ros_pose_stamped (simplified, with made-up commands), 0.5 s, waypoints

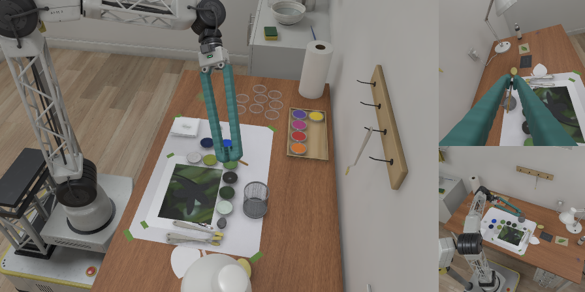R 670 -64 246, 28 -69 -67, -92 0 -39, 7. Camera 767 -775 1013, -12 69 -71, 99 17 0
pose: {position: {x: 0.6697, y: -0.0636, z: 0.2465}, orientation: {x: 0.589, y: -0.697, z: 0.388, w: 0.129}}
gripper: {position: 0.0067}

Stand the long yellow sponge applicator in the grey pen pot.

pose: {position: {x: 0.7504, y: -0.0773, z: 0.2638}, orientation: {x: 0.712, y: -0.470, z: 0.461, w: 0.246}}
gripper: {position: 0.0001}
